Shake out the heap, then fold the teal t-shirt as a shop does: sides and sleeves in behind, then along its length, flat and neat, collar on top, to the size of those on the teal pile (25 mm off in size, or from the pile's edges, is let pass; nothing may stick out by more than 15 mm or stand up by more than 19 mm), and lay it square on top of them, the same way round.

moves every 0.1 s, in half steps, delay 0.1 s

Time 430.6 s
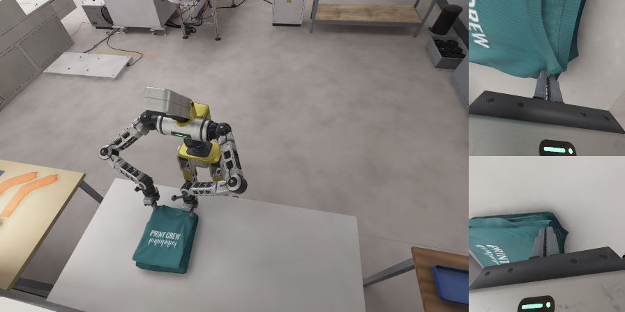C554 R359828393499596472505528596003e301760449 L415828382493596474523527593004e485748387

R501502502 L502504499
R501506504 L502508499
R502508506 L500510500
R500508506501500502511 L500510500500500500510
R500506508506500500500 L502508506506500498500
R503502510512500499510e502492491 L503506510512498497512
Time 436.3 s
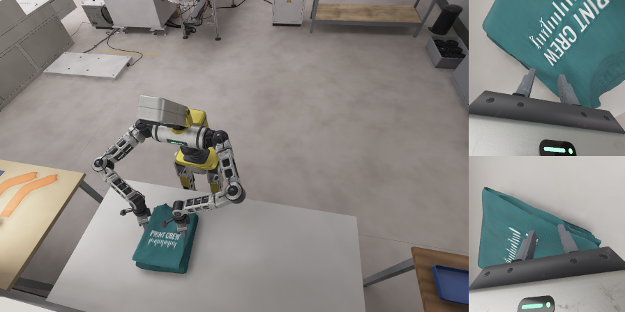C554 R354818363488597478453514587044e307752422 L407818353487597479464515592044e484747375

R497498476497484505500 L493498477496482507500
R499498475495484505500 L494498479498482507500
R499500475495484505500 L494500479497482505500
R497500476495484505500 L493500477495484505500
R497500476495484505500 L493500477496484507500
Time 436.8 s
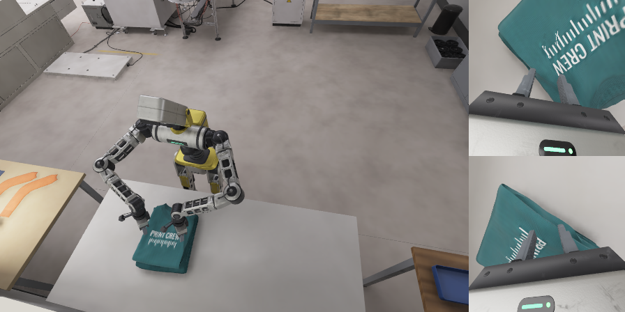C554 R353818356487595473440515579044e309751420 L405818346486595473449516584044e482748375

R499498475495486505500 L494498479496482507500
R499498475497486505500 L496498478497482505500
R497500476497484505500 L496500478497482505500
R497500476496484507500 L493500477496482507500e493496498
R499498475496484507500e510490491 L494498479496482507500e491496496
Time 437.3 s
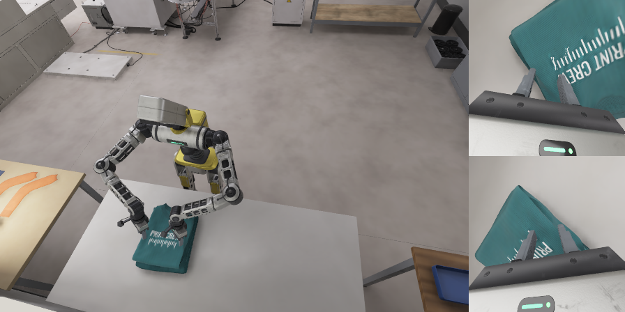C554 R353818349487594468429514569044e311751418 L404818340485593468434515574044e481750374

R501498475495484505500 L496498478497482505500e491502498
R499500475495484505500 L496500478497482505500
R497500476495484505500 L494500479496482507500
R499498473495484505500 L493498477496482507500
R499498475497484505500 L496500478497482505500
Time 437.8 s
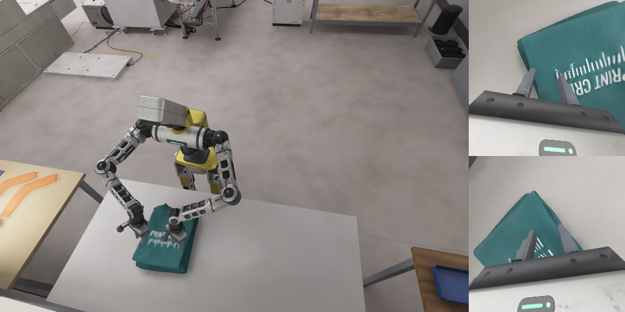C554 R352817342487591462418512556044e313750416 L402817335485591462422513561044e479750374

R499500475497484505500 L496500478497482505500
R497500476495484505500 L494500479496484507500
R499500475495484505500 L494498479496482507500
R499498475496484507500 L496498478495482505500
R500498477497484505500 L495500476497482505500
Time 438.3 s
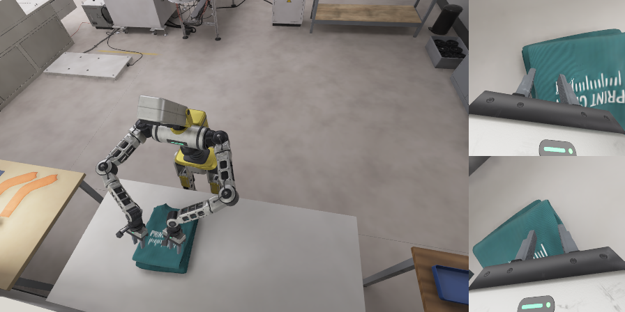C554 R352817335488589457410509543044e315750415 L401817329487589457412510547044e476752374

R499498475497486505500 L495500476498482507500
R499500475495486505500 L496498478496482507500
R499500475495484505500 L496498478495482505500
R499500475495484505500 L494500479497482505500
R499498475495484505500 L494500479497482505500
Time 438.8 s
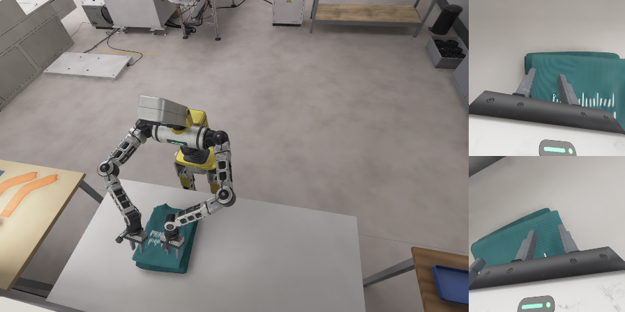C554 R352817329490587452405505529044e318750413 L400817322490587452405506531044e472753373

R500498477495484505500 L496500478495484505500
R500498477495484505500 L496498478496484507500
R499500475498484507500 L496498478496482507500
R500500477497486505500 L496498480497482505500
R500500485497492503500 L497500488499490502500
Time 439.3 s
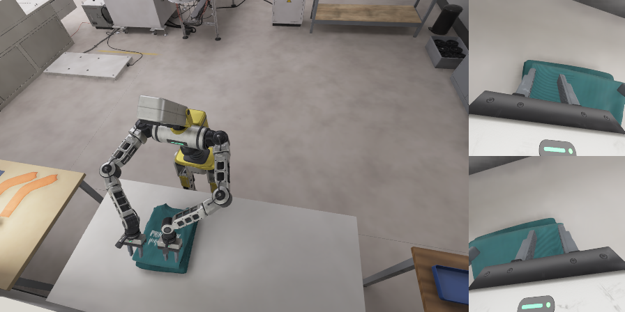C554 R352816322493585448401501514044e321750411 L399817317493585448401501515044e468755373

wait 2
R500498500500500500500
hold
R500502500 L499502498
R499518498 L501516496
R501532496 L500530492
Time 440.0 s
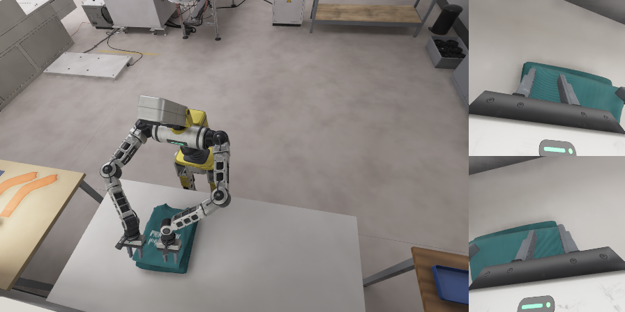C554 R352817321494584447401500512044e322751411 L399817315494585447401500512044e466755374

R501534496502498499500 L498536492
R501530496 L498530492
R499524498 L498524494
R499520498 L499522496
R499518496 L499518496499500502500
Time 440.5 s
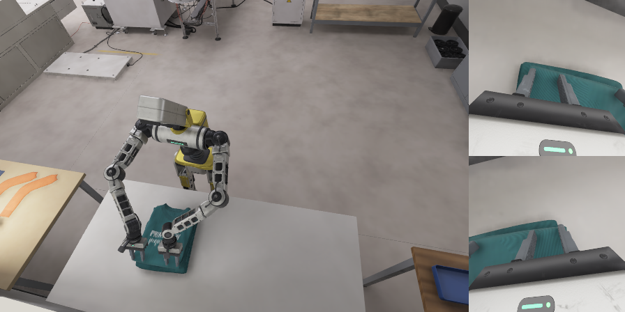C554 R352825320494585448401500511044e325755410 L398825313494585448401500512044e463759374

R501518496 L499516496
R501516496 L501516498
R499514498 L499514498
R498510499 L499510498
R499508498 L499508498
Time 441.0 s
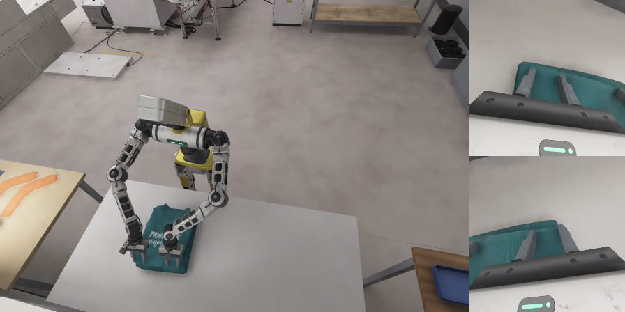C554 R352829319494585447401500511044e327758410 L398829313493584447401499512044e462761375

hold
hold
R498504499
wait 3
L501504498
R498502499
R499502496 L503504497
R502502493 L505504496
R504502493 L507504494
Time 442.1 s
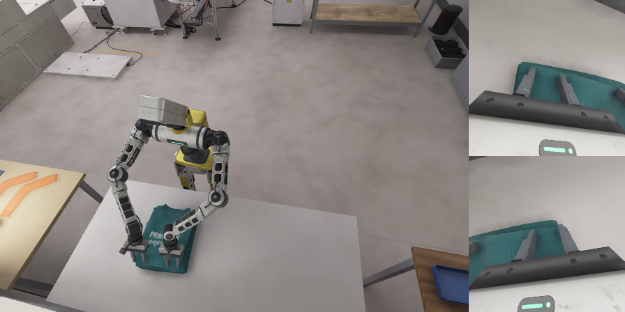C554 R352829319494585447401500511044e328758410 L398829313493584447401499512044e462761375

R504502493 L507504494
R504502493 L509504495
R506502492 L509504495
R506502492 L509504493
R504502493 L509504495
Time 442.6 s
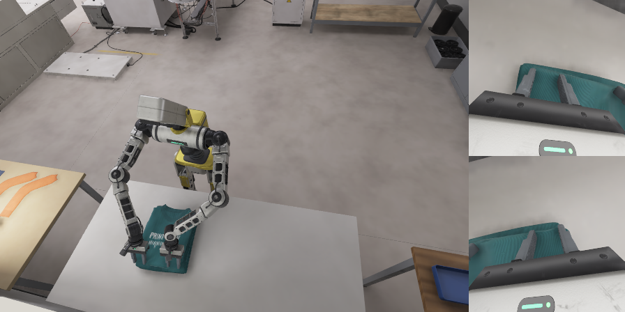C554 R353829317494585448401500511044e330758409 L399829312493584447401499512044e463761375

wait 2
R502500499
hold
R499498498 L503500497
R500486500 L504488499
R500474500 L504476499
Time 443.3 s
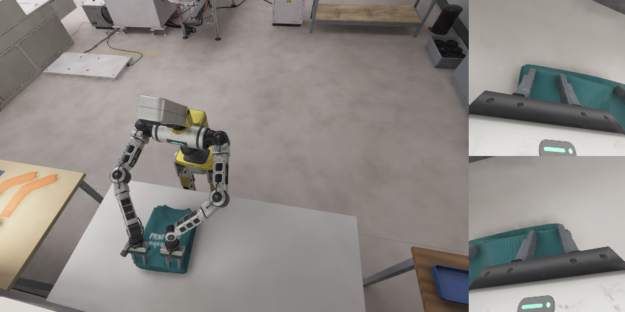C554 R354829316494585448401500511044e332758408 L400829311493584447401499512044e464761375

R499474502 L502476501
R496484507499500498503 L503482503
R483494515499494490500 L511492503503506510500
R469502521498488480500 L522500504503512520500e561496504
R461506525497484476500 L526506505503516524500
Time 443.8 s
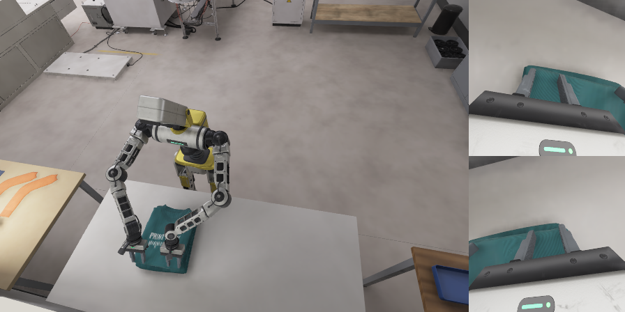C554 R353824318498585447401503510047e326756410 L401824312490585448401497514044e468759375

R465508524497484476500 L524508506503516524500
R479510514498490484500 L516510504502510516500
R493510504 L504510501
R500514500 L498514501
R500516500 L500516500
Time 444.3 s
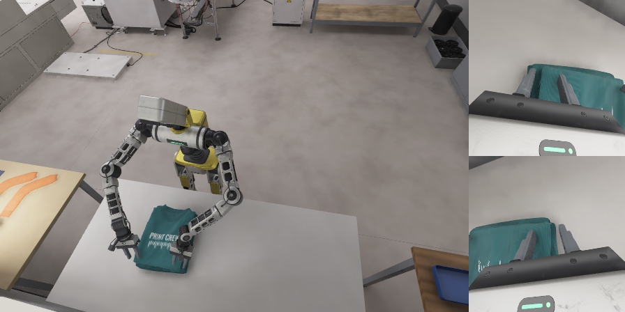C554 R346826322517583446402519499047e315759417 L406826313471582451405481523044e481760377

R500518500 L500518500
R500518500 L500518500
L500512500
R500504500
hold
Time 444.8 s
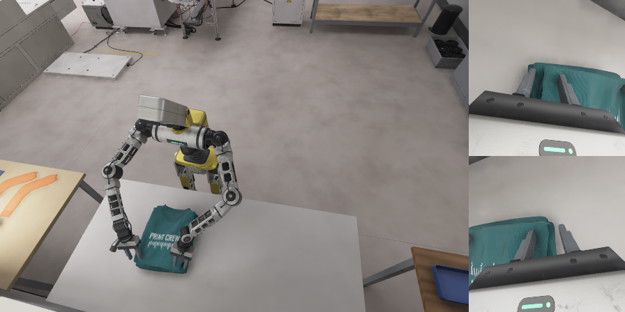C554 R346830322517583446402519499047e316761417 L406830313471582451405481523044e479762377

hold
R502502499499498496493 L498502501501502504493
R506502498500496492487 L494502500500504508487
R508500498500494492500 L492500500500506508500
R506502500500494492493 L494502500502506508494
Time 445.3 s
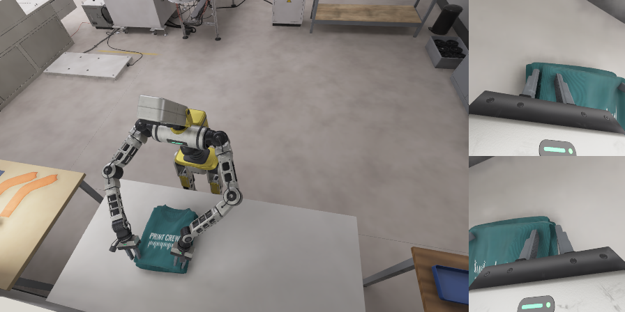C554 R347830322521582446403523497034e316762418 L406830313467581452406477525031e480762377

R508502500497494490500 L492500500503506510500
R506502498498494492490 L494500500500506508490
R508500498501496496490 L492500500499504504490
R506502500501500498494 L494502502501500502495
R508500500 L492500502
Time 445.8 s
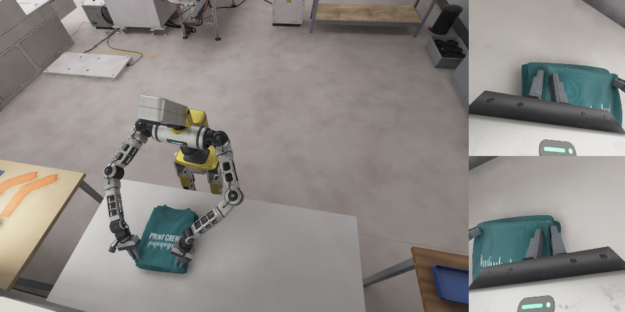C554 R349829322529580447405529493012e316764418 L404829313460579454409471529011e482763378

R506502500500500500495 L494500502500500500496
R508500500 L492500502
R506502500 L494502502
R506502500 L492500502
R508502500
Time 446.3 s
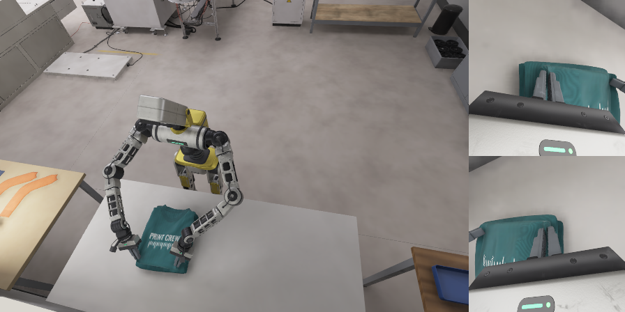C554 R350829322528580446405529493007e316763418 L403829314460579454409471529006e481763378

L494500500
L498500499500500500495
hold
hold
hold
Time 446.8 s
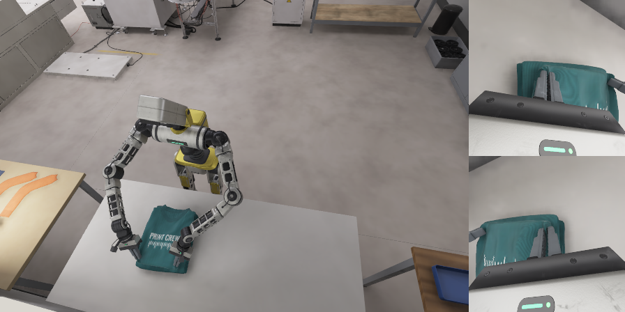C554 R351829322528580447405529493007e316763418 L402829314460579454409471529003e481763378

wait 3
R502494499 L500494500
R502484499 L500484500
R499482498e495482497 L501482498
R499486498 L501486498
R501492496 L502492499
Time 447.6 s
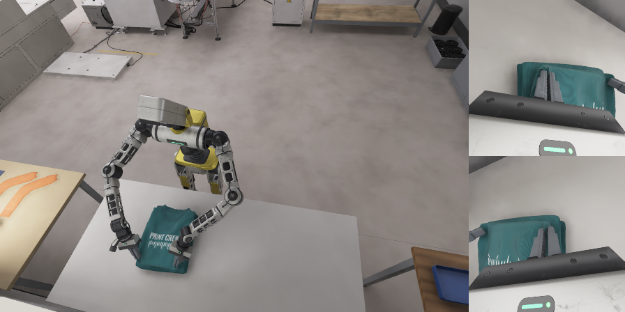C554 R351826322528580447405529493006e315761418 L402826314460579454409471529003e481762378

L502498499
R503498495 L505500496
R504498493 L507500496
R506500490 L507500496
R507500490 L507500496
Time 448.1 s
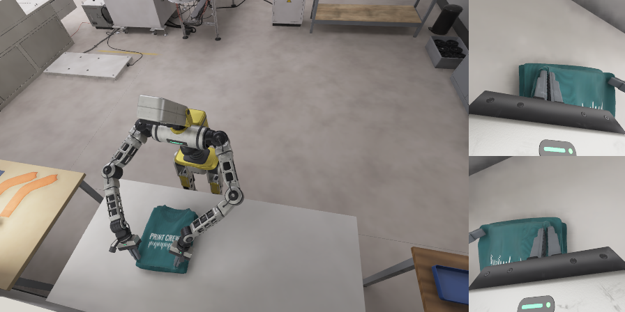C554 R351825321529580447405529493006e316761417 L403825313460579454409471529003e482761378

R507500490 L509500493
R509500487 L509500493
R508500485 L510500493
R511500487 L510500493
R506500492 L507500494
